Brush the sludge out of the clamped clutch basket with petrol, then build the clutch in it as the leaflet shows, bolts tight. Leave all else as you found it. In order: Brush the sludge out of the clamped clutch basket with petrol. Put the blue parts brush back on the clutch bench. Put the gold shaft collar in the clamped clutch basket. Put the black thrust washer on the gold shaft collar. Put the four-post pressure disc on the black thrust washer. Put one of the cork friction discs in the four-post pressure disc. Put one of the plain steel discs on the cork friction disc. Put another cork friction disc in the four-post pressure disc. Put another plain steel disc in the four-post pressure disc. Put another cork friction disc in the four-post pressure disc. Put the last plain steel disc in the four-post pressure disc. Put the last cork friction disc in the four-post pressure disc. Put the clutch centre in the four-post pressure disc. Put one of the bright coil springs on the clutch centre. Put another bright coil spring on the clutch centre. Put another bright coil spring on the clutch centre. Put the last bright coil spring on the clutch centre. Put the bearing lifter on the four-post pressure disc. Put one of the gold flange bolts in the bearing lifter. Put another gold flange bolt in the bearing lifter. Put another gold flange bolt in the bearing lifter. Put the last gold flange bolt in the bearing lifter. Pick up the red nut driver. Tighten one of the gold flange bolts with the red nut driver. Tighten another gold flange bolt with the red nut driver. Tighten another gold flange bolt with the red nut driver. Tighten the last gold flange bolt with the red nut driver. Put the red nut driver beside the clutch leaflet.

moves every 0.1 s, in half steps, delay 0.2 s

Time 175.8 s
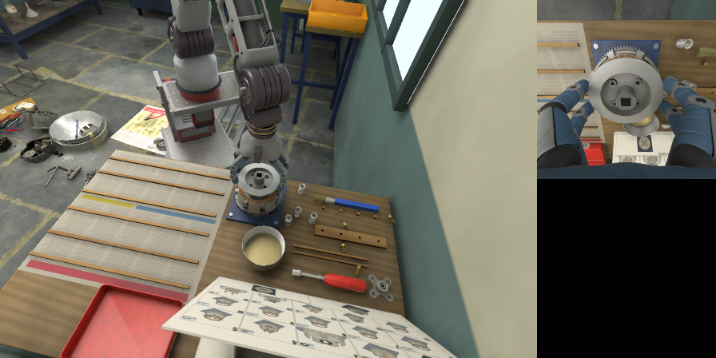C551 R499631357499600497599501485099t519441647i518557647m482557647r482442647e465511425

hold
hold
R500500500
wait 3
R500506500
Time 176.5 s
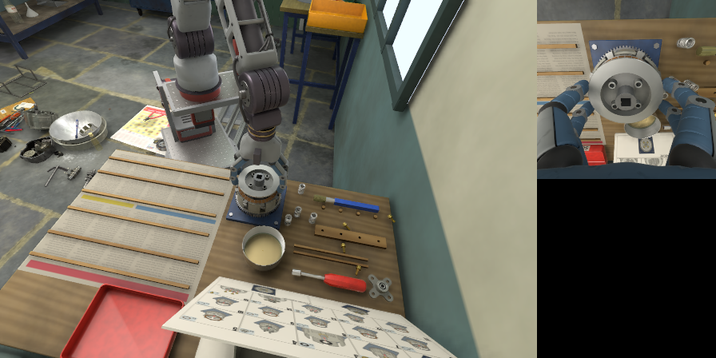C551 R499633357499600497599500484100t518441647i518557647m482557647r482442647e465511424

R500514500
R500518500
R500516500
hold
hold
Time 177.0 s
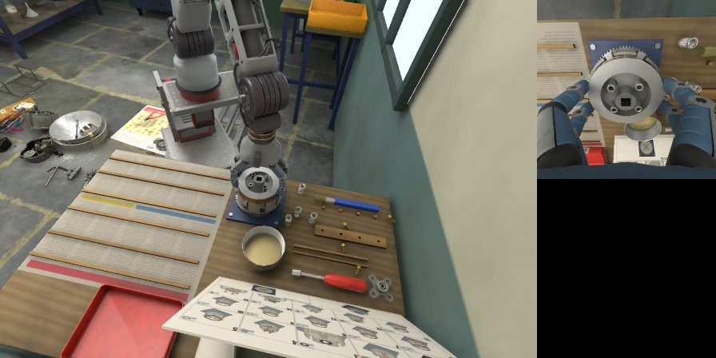C551 R499635357499600497599500484100t518441647i518557647m482557647r482442647e466512423

hold
R500502500t500504501i500494501m500494501r500506501
Rt500499500i500500501m500500501r500500501
Ri500501500m500501500r500499500
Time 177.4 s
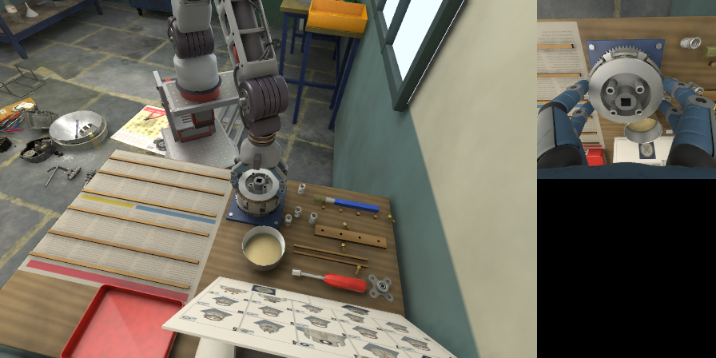C551 R499637357499600497599500484100t518441647i518557647m482557647r482442647e466513422

Rt500499500
Rt500499500i500501500m500501500r500499500
Rt500498500
Rt500496500i500504500m500504500r500496500
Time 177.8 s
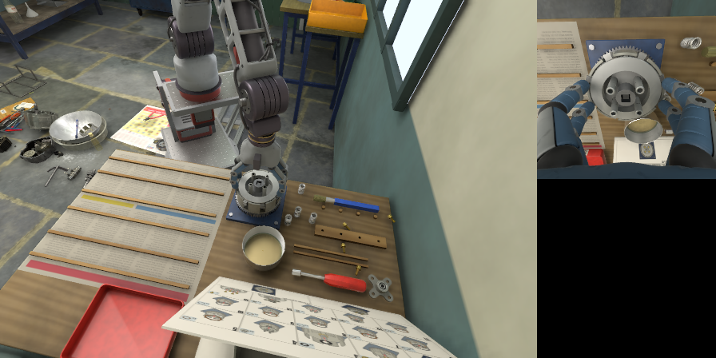C551 R499637357499600497599500484103t518440647i518558647m482558647r482440647e466513422

Rt500496500r500498500
hold
Rt500500499i500502500m500502500
Rt500501500
hold
Rt500501500
hold
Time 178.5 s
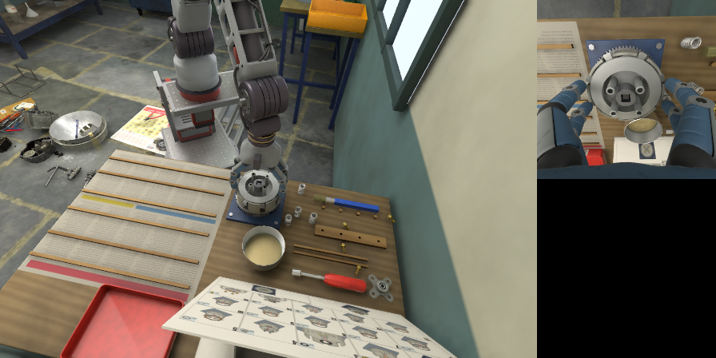C551 R499637357499600497599500484110t518437647i518563647m482563647r482438647e466513422

hold
R500476500501498502500t500504500i500498500m500498500r500502500
R502452499501492504500t500507500i500494500m500495500r500506500
R508444493505468515500t500510500i500491500m500491500r500509500
R519450486510446526500t500510500i500489500m500490500r500511500
R527456479516434533500t500507500i500489500m500490500r500511500
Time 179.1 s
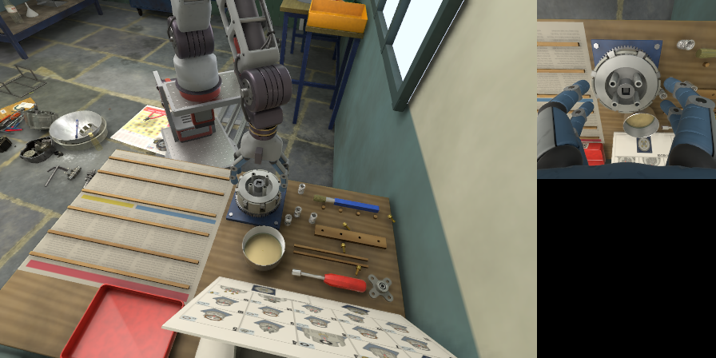C551 R499630356497600497599503489101t518442647i518559647m482560647r482441647e466511424

R530462474520430532500t500505500i500489500m500489500r500511499
R533474471526432532500t500504500i500489495m500489496r500511494
R533484470528434531500t500505500i500489490m500489492r500511490
R533502470532434530500t500507497i500489487m500490488r500511487
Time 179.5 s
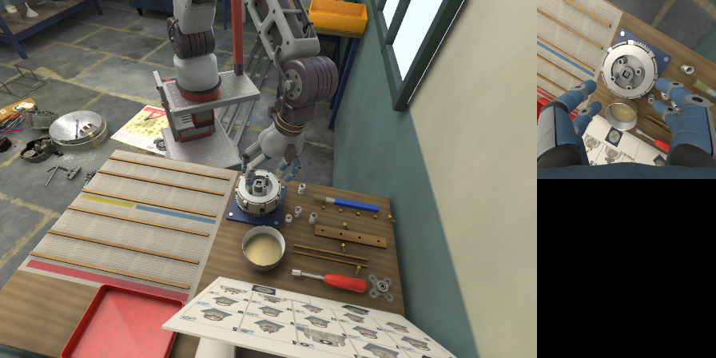C551 R504621352474597503589523539079t518451647i518546647m482547647r482454647e473516421

R531516472538436529500t500508494i500490488m500490487r500510489
R531542472541438527500t500508491i500490493m500490491r500510493
R528566475541442526500t500509488i500490496m500490495r500510497
R522590481538452522500t500509490i500491499m500490499r500509499
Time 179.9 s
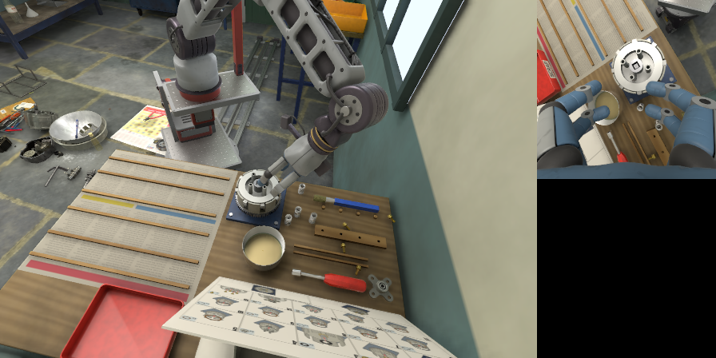C551 R510621345451587509554522581056t518460643i518532633m482533634r482469633e486532412

R514600490532462516500t500509493i500494499m500494499
R507584496522476510500t500507497i500495499m500495499r500505499
R501558498512486507500t500506499i500497500m500496500
R501532498t500505500m500497500r500502500
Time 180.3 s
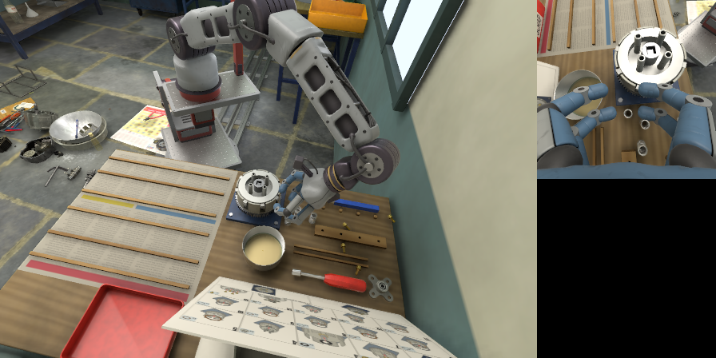C551 R514640342436576512522503598035t518471631i518522631m482523631r482478631e498556403

R500514500t500506500
R500502500500500500500t500503499i500498499m500498499r500502499
Rt500504498i500494497m500495497r500506497
Rt500504498i500492497m500492497r500508497
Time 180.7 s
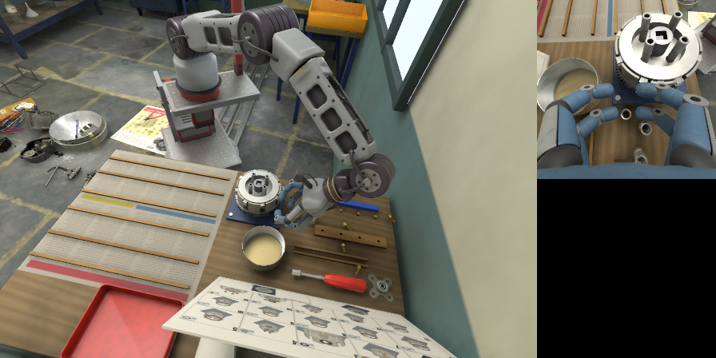C551 R514645341434574512518500598027t518477631i518520631m482520631r482480631e501563401

Rt500504499
Rt500500502i500504502m500504502r500496502
Rm500506503
hold
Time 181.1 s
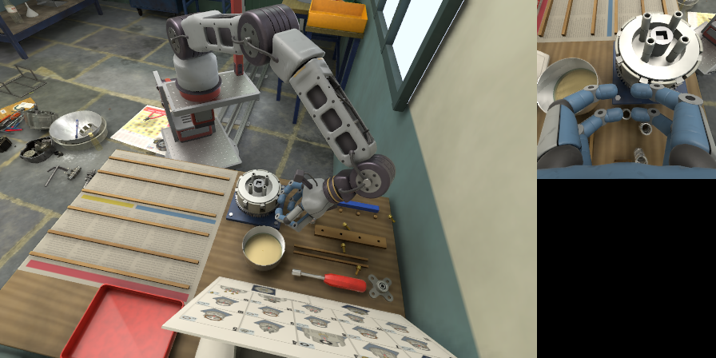C551 R514646341434574512518500598015t518482629i518513628m482513628r482488628e501563401

Rr500497501
R500502500m500501500
R501514498499500498500
R501526496
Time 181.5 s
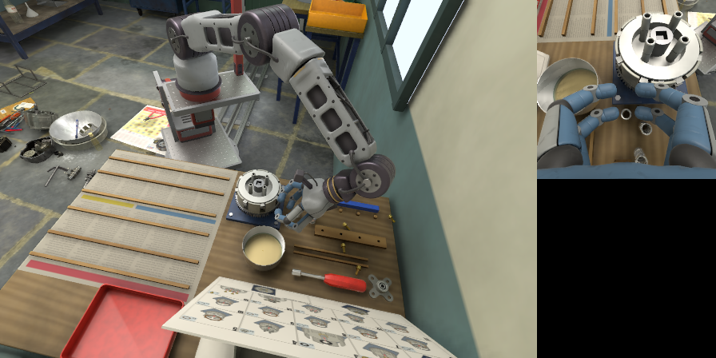C551 R514646341434574512518500598023t518481631i518519630m482519631r482481630e501563401

R499530496
R499526498
R500516500
hold
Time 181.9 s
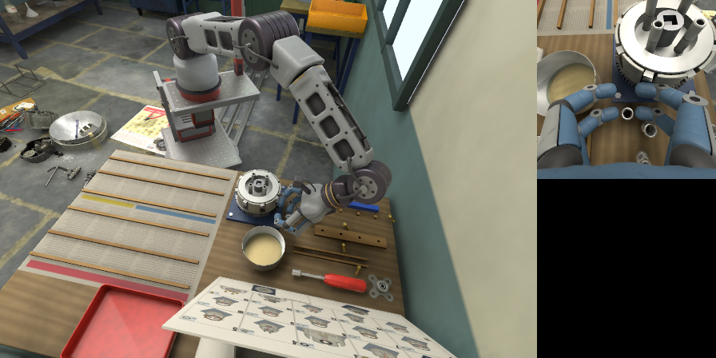C551 R514651341434574512518500598023t518480631i518519630m482519631r482481630e501566400

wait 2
Rt500504500i500497500m500497500r500503500
Rt500506500i500495500m500495500r500505500
hold
Rt500504500i500495500m500495500r500505500
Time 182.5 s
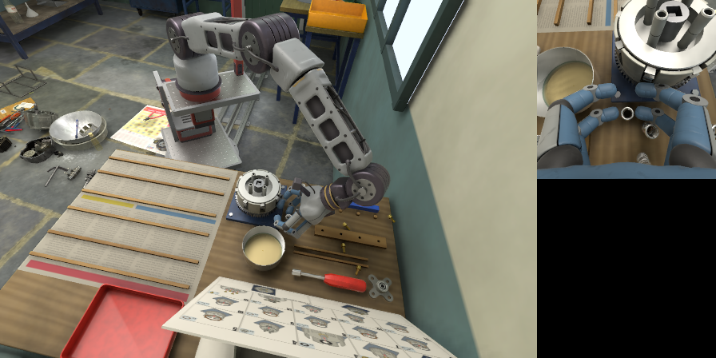C551 R514652341434574512518500598023t518480631i518519630m482519631r482481630e501567400

Rt500499499i500499499m500499499r500501499
Rt500500498i500497498m500496497r500504497
Rt500502498i500495497m500493496r500507496
Rt500503498i500494497m500492496r500508496
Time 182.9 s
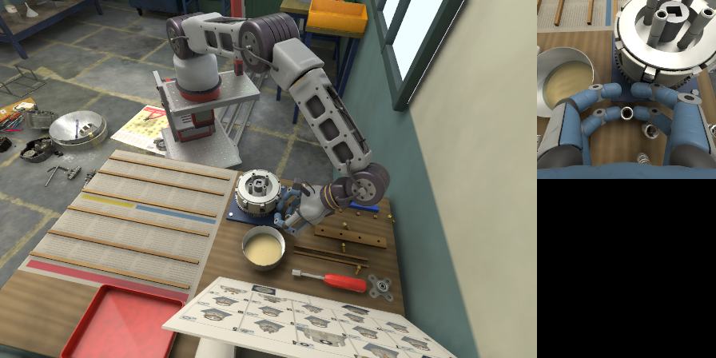C551 R514652341434574512518500598011t518487631i518513630m482516631r482485631e501567400

hold
Ri500498499
hold
hold
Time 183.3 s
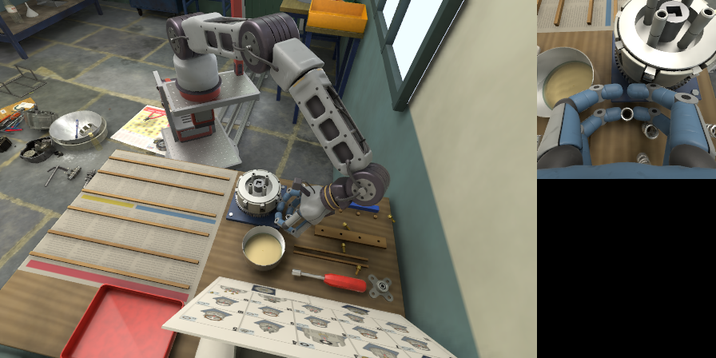C551 R514652341434574512518500598004t518488628i518508627m482515630r482486630e501567400

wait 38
R500494500
R500484500
R500478500
R500478500
R500482500
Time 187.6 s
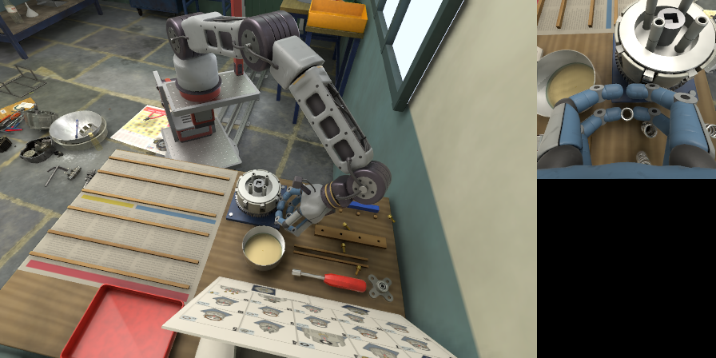C551 R514650341434574512518500598003t518489628i518508627m482515630r482486630e501566400

hold
hold
hold
R498478501499504498500
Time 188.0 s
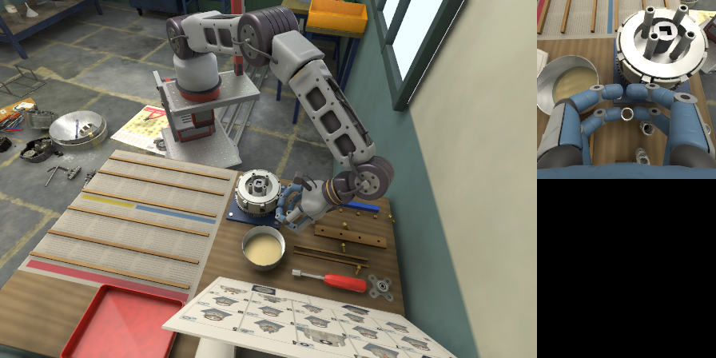C551 R514647341434574512518500598003t518489628i518508627m482515630r482486630e501564401

R495452504499510498500
R483430513499520498500
R473420521499526496500
R460416528499534496500
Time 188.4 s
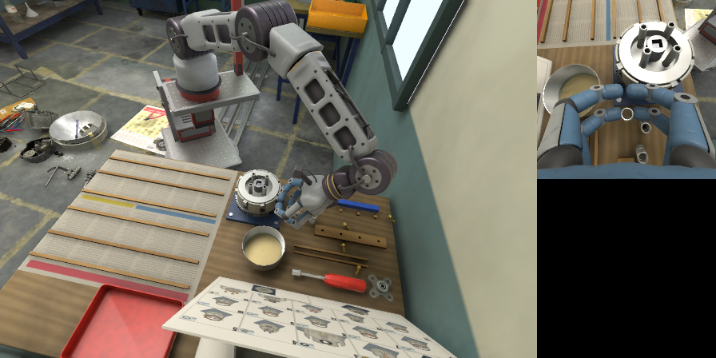C551 R513640342436575515523500597003t518489628i518508627m482515630r482486630e499561401

R454424534502540499500
R447444541502544501500
R447464541503546503500
R462494528503536503500
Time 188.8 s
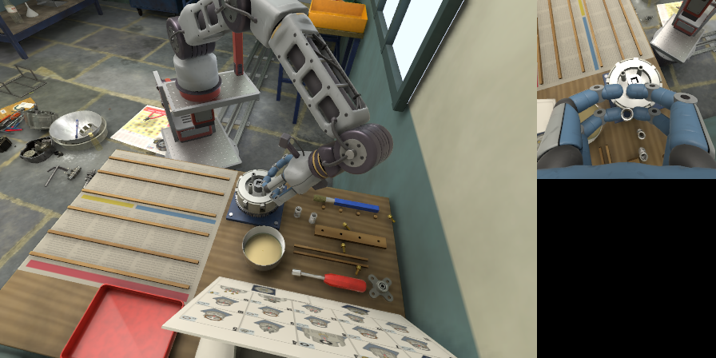C551 R505624349443576531548500588003t518489628i518508627m482515630r482486630e491547403

R481520514503522503500
R495522506502510501500
R498510501
hold
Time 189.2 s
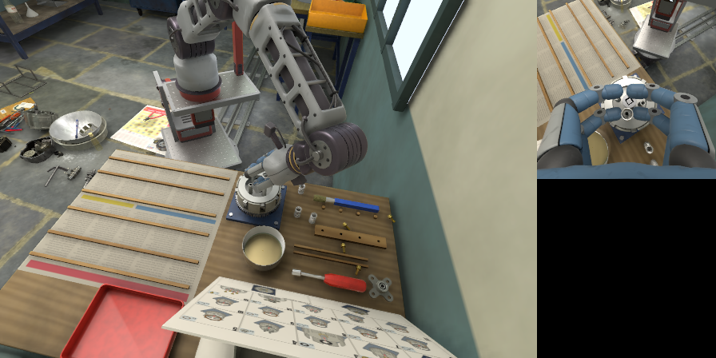C551 R498623355450575543566500575003t518489628i518508627m482515630r482486630e484542402

hold
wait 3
R500510500
R500520500498502501500
R500528500
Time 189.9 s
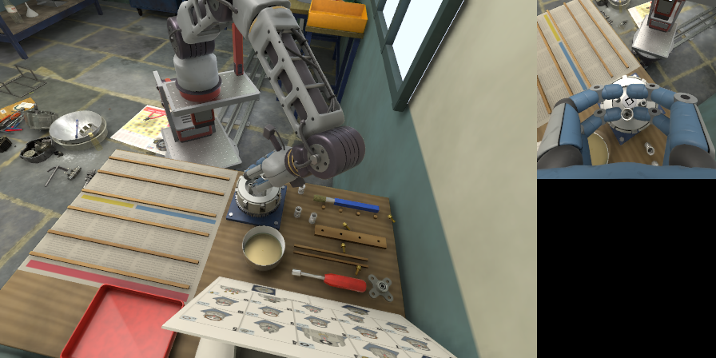C551 R498624355450575545567500574003t518489628i518508627m482515630r482486630e484542401

R498532501
R500536500
R500534500
R500522500
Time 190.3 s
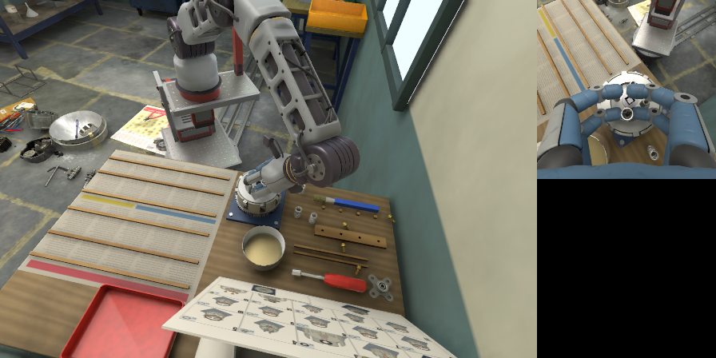C551 R498630355450575544567501574003t518489628i518508627m482515630r482486630e484544400

hold
hold
R500500500
Rt500498501i500503501m500495498r500504498
Rt500495502i500507503m500500499r500499500
